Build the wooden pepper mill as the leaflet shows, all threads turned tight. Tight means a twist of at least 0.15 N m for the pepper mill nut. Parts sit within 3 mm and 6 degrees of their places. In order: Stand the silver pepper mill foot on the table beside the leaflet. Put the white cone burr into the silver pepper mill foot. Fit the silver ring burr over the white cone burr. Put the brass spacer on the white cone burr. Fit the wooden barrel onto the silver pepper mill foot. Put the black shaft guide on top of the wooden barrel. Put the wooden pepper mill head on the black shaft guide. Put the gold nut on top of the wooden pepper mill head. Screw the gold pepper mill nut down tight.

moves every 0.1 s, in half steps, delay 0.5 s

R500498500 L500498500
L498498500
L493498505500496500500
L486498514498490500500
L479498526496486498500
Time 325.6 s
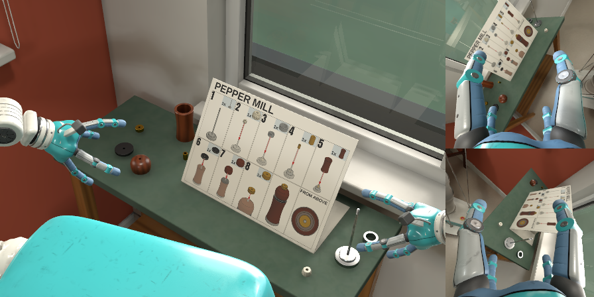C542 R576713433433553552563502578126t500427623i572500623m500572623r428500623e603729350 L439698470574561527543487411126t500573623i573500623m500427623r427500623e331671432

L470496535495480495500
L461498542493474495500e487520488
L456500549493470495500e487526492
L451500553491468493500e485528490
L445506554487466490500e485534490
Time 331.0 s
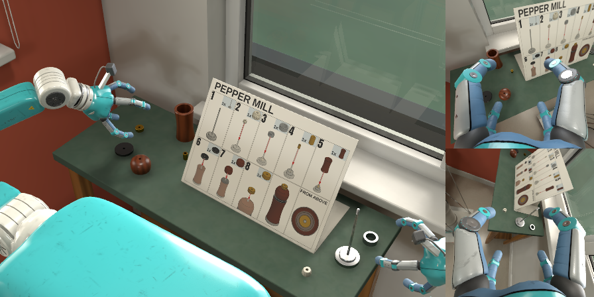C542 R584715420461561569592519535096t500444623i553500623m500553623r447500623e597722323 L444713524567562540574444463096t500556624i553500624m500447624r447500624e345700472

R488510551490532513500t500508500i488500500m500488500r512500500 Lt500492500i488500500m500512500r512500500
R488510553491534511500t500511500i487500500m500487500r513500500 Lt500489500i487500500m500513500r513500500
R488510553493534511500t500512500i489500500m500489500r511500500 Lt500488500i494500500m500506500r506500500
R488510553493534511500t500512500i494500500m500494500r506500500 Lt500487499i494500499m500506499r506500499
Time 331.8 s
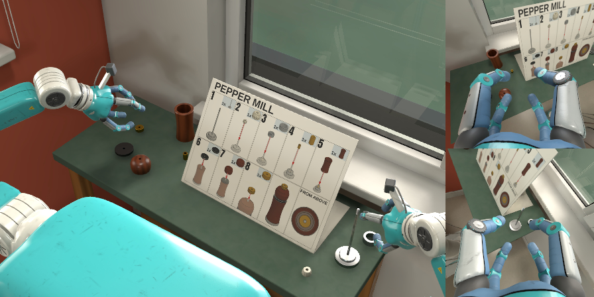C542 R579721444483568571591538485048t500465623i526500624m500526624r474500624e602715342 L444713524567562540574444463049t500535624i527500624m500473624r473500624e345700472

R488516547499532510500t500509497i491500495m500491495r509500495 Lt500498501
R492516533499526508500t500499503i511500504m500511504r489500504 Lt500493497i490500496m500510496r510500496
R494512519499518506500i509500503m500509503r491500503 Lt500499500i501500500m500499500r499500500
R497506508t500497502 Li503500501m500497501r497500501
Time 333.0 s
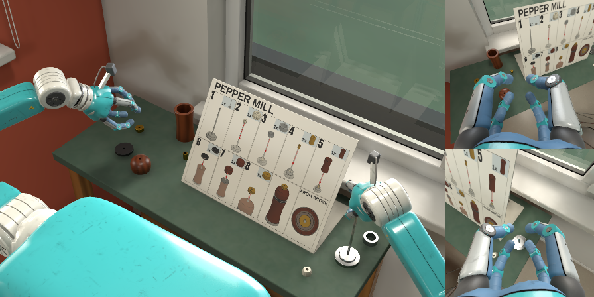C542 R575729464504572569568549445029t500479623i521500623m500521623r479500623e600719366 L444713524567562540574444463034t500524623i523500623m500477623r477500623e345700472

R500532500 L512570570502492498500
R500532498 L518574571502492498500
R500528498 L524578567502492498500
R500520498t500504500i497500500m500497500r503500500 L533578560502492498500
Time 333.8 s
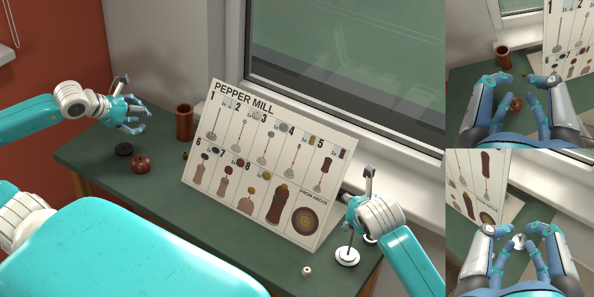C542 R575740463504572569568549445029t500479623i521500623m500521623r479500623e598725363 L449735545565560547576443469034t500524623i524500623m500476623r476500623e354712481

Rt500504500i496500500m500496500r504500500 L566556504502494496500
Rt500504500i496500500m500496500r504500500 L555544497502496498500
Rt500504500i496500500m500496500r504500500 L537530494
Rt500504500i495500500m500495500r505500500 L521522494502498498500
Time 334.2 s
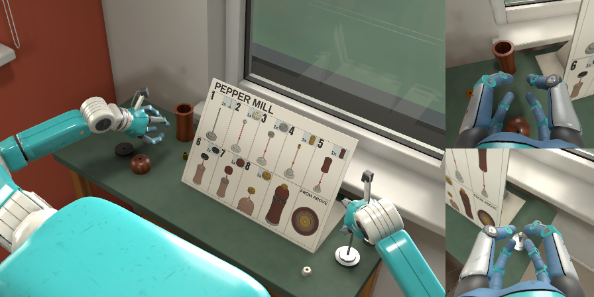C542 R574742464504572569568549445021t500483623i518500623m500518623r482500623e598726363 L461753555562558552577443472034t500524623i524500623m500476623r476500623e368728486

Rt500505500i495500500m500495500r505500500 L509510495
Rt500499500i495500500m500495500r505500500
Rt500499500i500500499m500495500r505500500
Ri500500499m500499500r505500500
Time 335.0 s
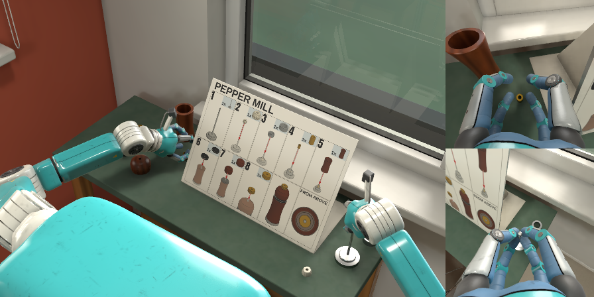C542 R575742463504572569568549445007t500489624i511500624m500509624r491500624e598726363 L474765555562556555577441474034t500524623i524500623m500476623r476500623e381740487

Rr510500494
Ri487500493m500490494
R498494498
hold
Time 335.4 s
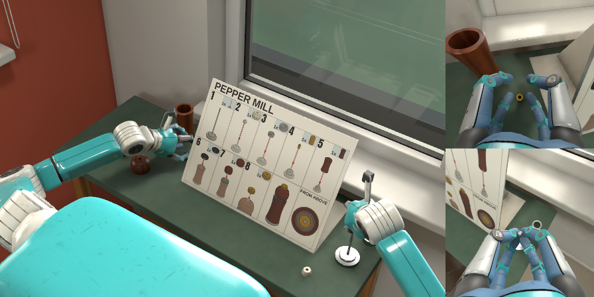C542 R575742463504572569568549445003t500491623i510500623m500508623r493500623e598726363 L474765555562556555577441474034t500524623i524500623m500476623r476500623e381740486

hold
R497480496500498498500
R489466491500496498500
R474452479500492500500t500510494i485500491m500489493r510500494
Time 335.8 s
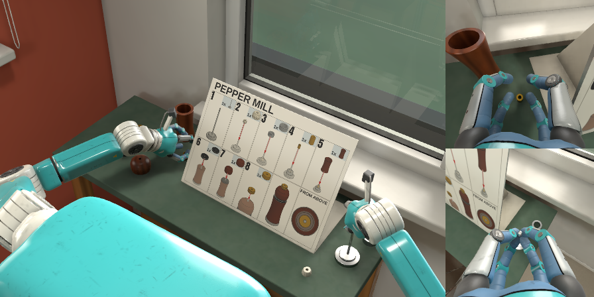C542 R574742463504572569568549445003t500491623i510500623m500507623r493500622e598726363 L474765555562556555577441474034t500524623i524500623m500476623r476500623e381740486

R458444467500488500500t500511494i484500490m500488493r511500494
R438446460502482500500t500512493i482500489m500487493r511500494
R424454465502476500500m500488493e501490510
R413472485500472500500
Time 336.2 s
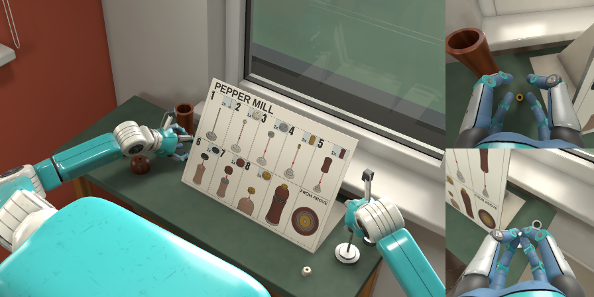C542 R574739463503572569569548446002t500491623i509500623m500507622r494500622e599724363 L474765555562556555577441474034t500524623i524500623m500476623r476500623e381740487

R408486511500472500500
R408498529500476500500
R411506540500480500500
R414508544500484500500
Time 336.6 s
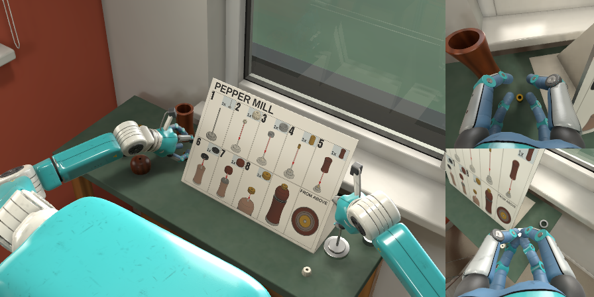C542 R561728455494572569575549456002t500491623i509500623m500506622r495500622e600720364 L474765555562556555577441474034t500524623i524500623m500476623r476500623e381740487

R416510544500486500500i481500488r510500494
R416512542502488500500
R419512539502492502500
R432512530502494502500
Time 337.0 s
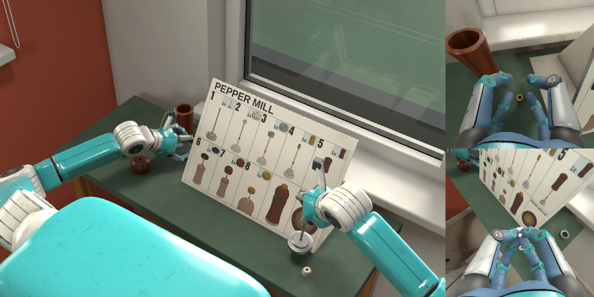C542 R541728461482572566582548470001t500491623i509500623m500506622r495500622e595721378 L474765555562556555577441474034t500524623i524500623m500476623r476500623e381740487

R445514522502494500500
R464514512
R479510506500496500500t500513492i481500487m500489493r509500495
R490504501
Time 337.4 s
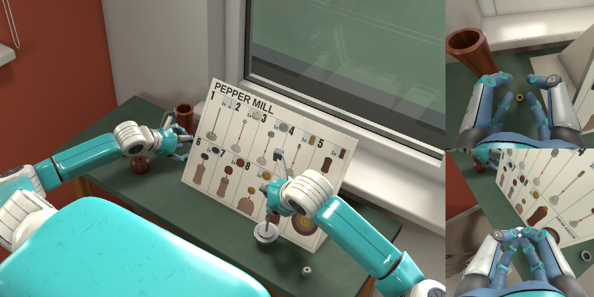C542 R522731470475572564584549477001t500491623i509500623m500506622r495500622e586723394 L474765555562556555577441474034t500524623i524500623m500476623r476500623e381740487

R496498498
hold
hold
R500496498
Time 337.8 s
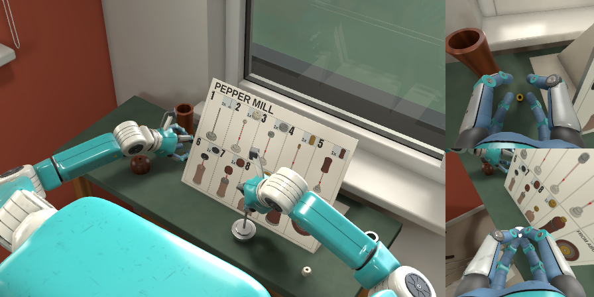C542 R514735474473572564585549480001t500491623i509500623m500506622r494500622e581725399 L474765555562556555577441474034t500524623i524500623m500476623r476500623e381740487

R500500496i480500487m500490494r508500495
R500504496
R500506496
R500506496
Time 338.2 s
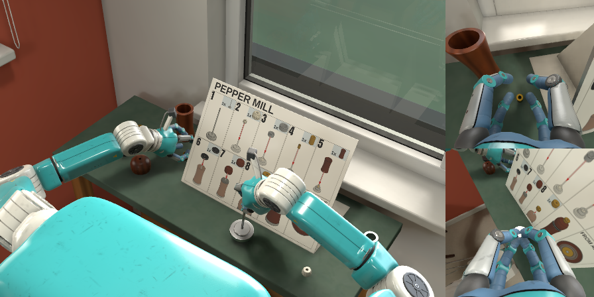C542 R513735474473572563585549481001t500491623i509500623m500506622r494500622e580725399 L474765555562556555577441474034t500524623i524500623m500476623r476500623e381740487

R501508494
R501508494
R500506496
R500506498
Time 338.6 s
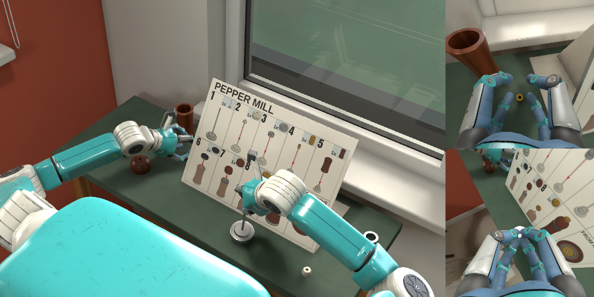C542 R514737474473572563585549481001t500491623i509500623m500506622r494500622e581726399 L474765555562556555577441474034t500524623i524500623m500476623r476500623e381740487

R500506498
R500506498
R498508498
R498494498
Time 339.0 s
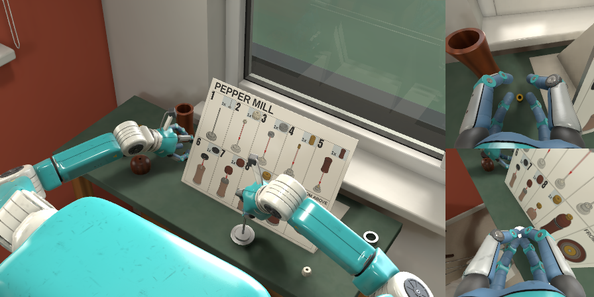C542 R514739473473572563585549481001t500491623i509500623m500506622r494500622e581727397 L474765555562556555577441474034t500524623i524500623m500476623r476500623e381740487

Rt500514491i479500486m499491495r508500496
R500496500
hold
hold
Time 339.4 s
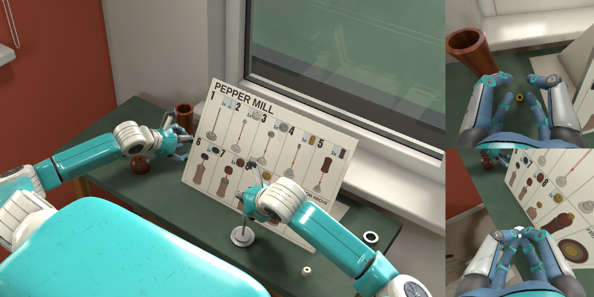C542 R514741473473572564585549481001t500491623i509500623m500506622r494500621e581728397 L474765555562556555577441474034t500524623i524500623m500476623r476500623e381740487

hold
R495496505
R492496513
R490498519
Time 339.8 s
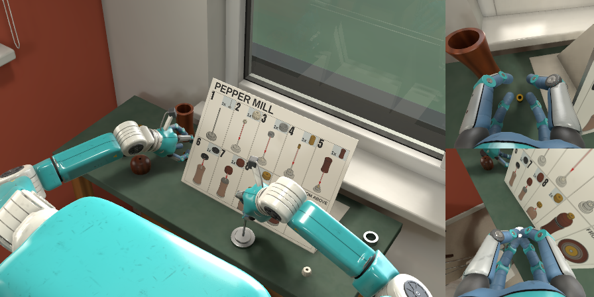C542 R514741473473572563585549481001t500491623i509500623m500506622r494500622e581728397 L474765555562556555577441474034t500524623i524500623m500476623r476500623e381740487

R492498517t500511494i484500490m499493497r507500497
R495498509t500504498i494500497m500498499r502500499
Rt500499500i501500500m500501500r499500500
Rt500498500i502500500m500502500r498500500
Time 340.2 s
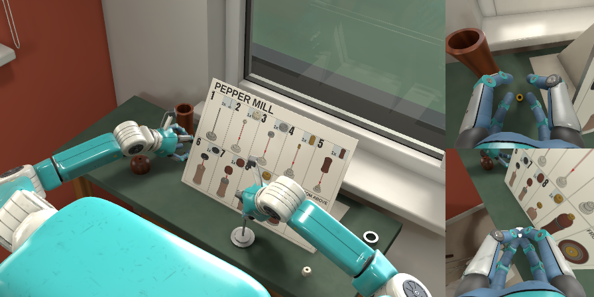C542 R513741475473573563585549481001t500491623i509500623m500506622r494500622e580728398 L474765555562556555577441474034t500524623i524500623m500476623r476500623e381740487

Rt500497499i503500499m500503500r496500500
Rt500497499i503500499m500505500r495500500
Rt500491499i509500499m500510500r490500500
Ri508500500m500510501r491500501
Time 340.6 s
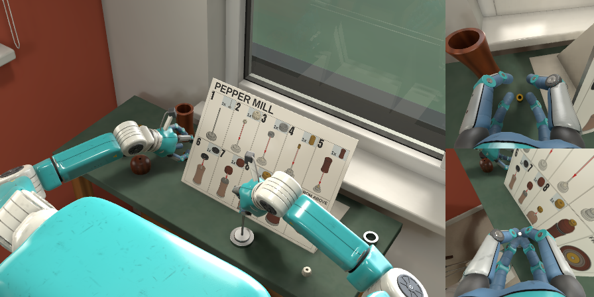C542 R512741477473572563585549481003t500490624i511500624m500507622r493500622e579727400 L474765555562556555577441474034t500524623i524500623m500476623r476500623e381740487

Rt500495500i505500500r492500501
hold
hold
hold
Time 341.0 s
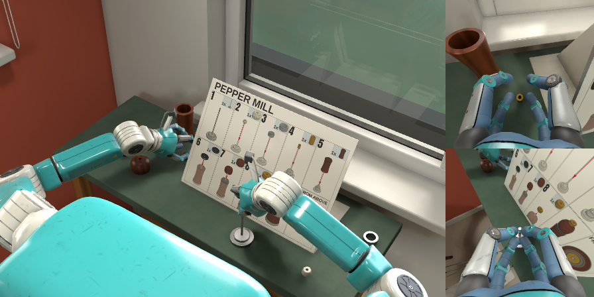C542 R512741477473572564585549481013t500485623i515500623m500512622r488500622e579727400 L474765555562556555577441474034t500524623i524500623m500476623r476500623e381740487

R501482492
R504468484t500496500i505500500m500506500r495500500
R509460473t500494500i507500500m500507500r493500500
R516462464
R527484463502502500500
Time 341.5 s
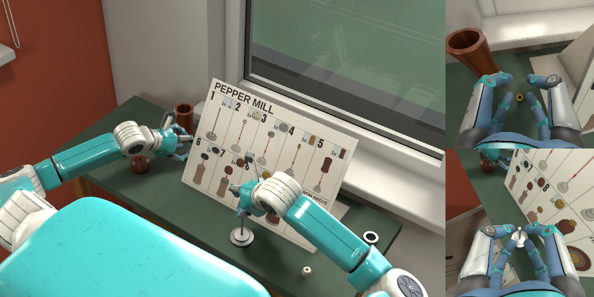C542 R512741477473572564585549481026t500480623i520500623m500519623r481500623e579727400 L474765555562556555577441474034t500524623i524500623m500476623r476500623e381740487

R538514468504504500500
R554542470506506501500
R566560468508508503500
R571566464512512503500
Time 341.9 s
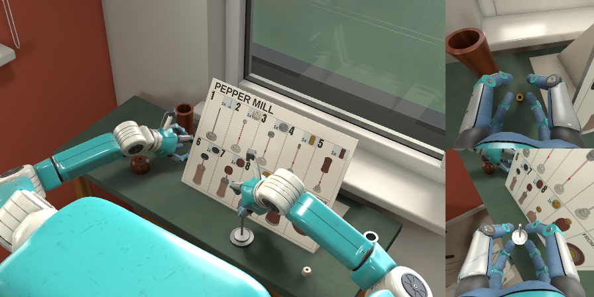C542 R514735473473572564585549481035t500475623i524500623m500524623r476500623e582724398 L474765555562556555577441474034t500524623i524500623m500476623r476500623e381740487

R571566464516514504500
R571566466516514504500
R569566466514512504500
R556560471510508503500
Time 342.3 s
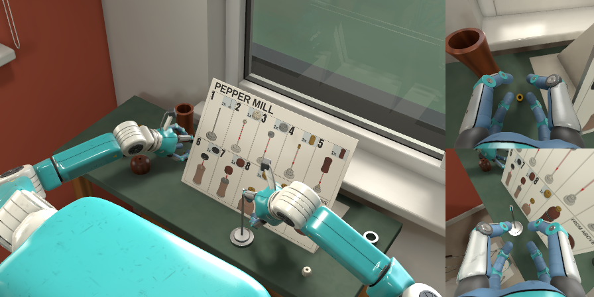C542 R524740466475570567584550479038t500474623i526500623m500526623r474500623e589731383 L474765555562556555577441474034t500524623i524500623m500476623r476500623e381740487

R543550479506506503500
R528536487504504500500
R515524492
R507512495
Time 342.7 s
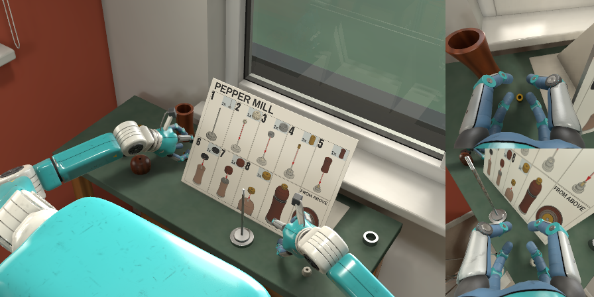C542 R540755459480561576580555477039t500474623i527500623m500526623r474500623e592740359 L474765555562556555577441474034t500524623i524500623m500476623r476500623e381740487

hold
hold
hold
R498500500502500500500
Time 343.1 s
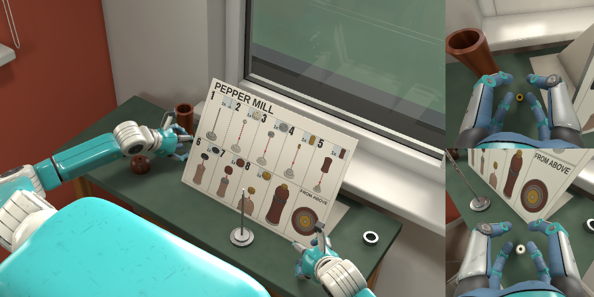C542 R548765455482558580578558476039t500474623i527500623m500526623r474500623e591743348 L474765555562556555577441474034t500524623i524500623m500476623r476500623e381740487

R496504502
R496506502
R496508500
R496508500500500502500
R498508500
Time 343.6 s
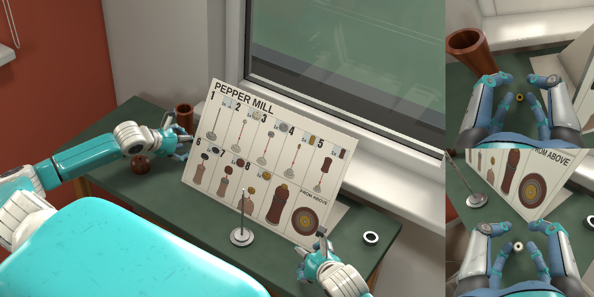C542 R549766455482558580578558476039t500474623i527500623m500526623r474500623e591743348 L474765555562556555577441474034t500524623i524500623m500476623r476500623e381740487

R500508500
R500508500
R498508498
R498508498
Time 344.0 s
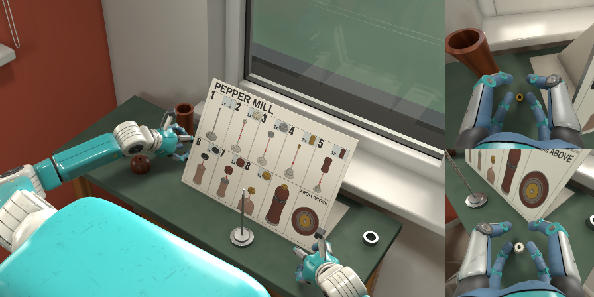C542 R548769455482557580578558477039t500474623i527500623m500526623r474500623e590745348 L474765555562556555577441474034t500524623i524500623m500476623r476500623e381740487

R500510498
R500510500
R500508500
R500508500
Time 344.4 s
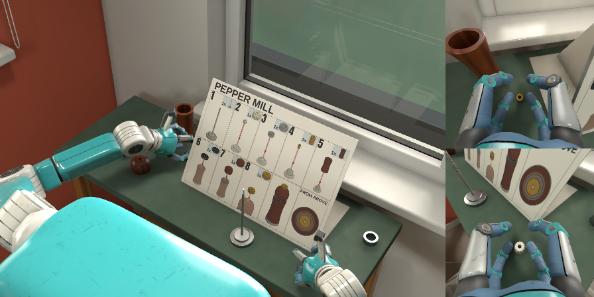C542 R548771455481557580578558477039t500474623i527500623m500526623r474500623e589746347 L474765555562556555577441474034t500524623i524500623m500476623r476500623e381740487

R498508498
R500498498
hold
R500496500m500502501r499500501
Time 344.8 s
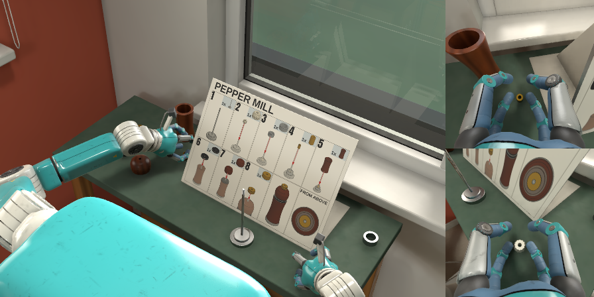C542 R548773455481557580578558477039t500474623i527500623m500526623r474500623e588747347 L474765555562556555577441474034t500524623i524500623m500476623r476500623e381740487

Rr499500501
hold
hold
hold
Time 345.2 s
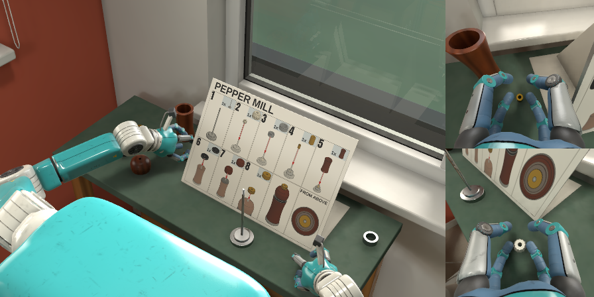C542 R548774455481557580578558477038t500474623i527500623m500525623r474500623e588747347 L474765555562556555577441474034t500524623i524500623m500476623r476500623e381740487

hold
R498496498m500500499
hold
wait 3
R500498498t500504500i497500500m500497500r505500499
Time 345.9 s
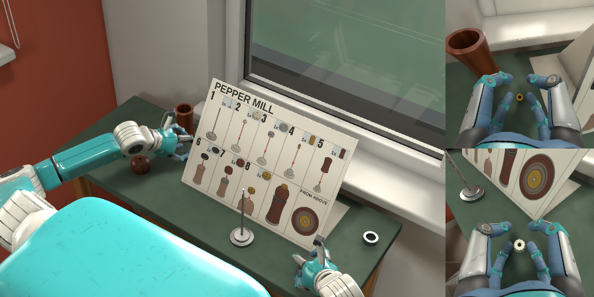C542 R548774455481557580578558477039t500474623i527500623m500526623r473500624e588747347 L474765555562556555577441474034t500524623i524500623m500476623r476500623e381740487

Ri496500500r506500499
Rt500504500m500496500
Rt500504500i496500500m500496500r504500500
Rt500501500i499500500m500499500r502500500
Rt500503498i494500497m500494497r507500497
Rt500503498i494500497m500493497r508500496
Rt500505498i493500497m500492497r509500496
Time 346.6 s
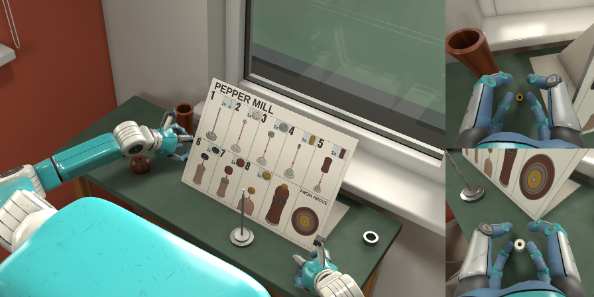C542 R548774455481557580578558477034t500477623i524500623m500524623r477500623e588747346 L474765555562556555577441474034t500524623i524500623m500476623r476500623e381740487

Ri496500499r508500497
Rt500502500
hold
hold
